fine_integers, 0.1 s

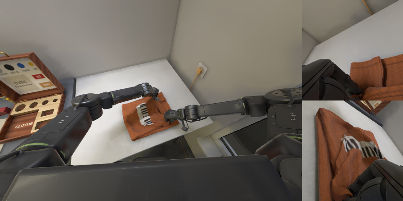R 373 -128 813, 0 0 -100, 45 89 0, 1, tips 13 29 106, 17 43 106, 4 41 107, -10 38 102, -23 75 92. L 568 -57 813, 0 0 -100, -83 56 0, 4, tips 12 -28 106, 19 -43 106, 3 -45 107, -11 -38 102, -24 -40 92. Base. Head -3 56. Camera 125 -5 1437, 55 -3 -83, -5 -100 0
37256,-12786,81261,-7207,-30557,-43,61,1292,2881,10568,1670,4262,10556,443,4142,10692,-1047,3838,10226,-2327,7471,9183,56775,-5673,81322,14651,-27775,-38,371,1210,-2757,10585,1945,-4288,10580,328,-4488,10670,-1073,-3827,10235,-2354,-3973,9187,0,0,0,-520,9799

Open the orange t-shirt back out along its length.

37133,-12431,82295,-7207,-30560,79,0,1448,4912,9863,1634,3050,10070,362,3473,10275,-1050,3922,10230,-2298,7461,9205,56663,-5306,82283,14590,-27807,-49,0,1414,-4944,9809,1676,-3290,10145,385,-3704,10271,-1071,-3843,10232,-2341,-4045,9184,-1,1,1,-518,9799
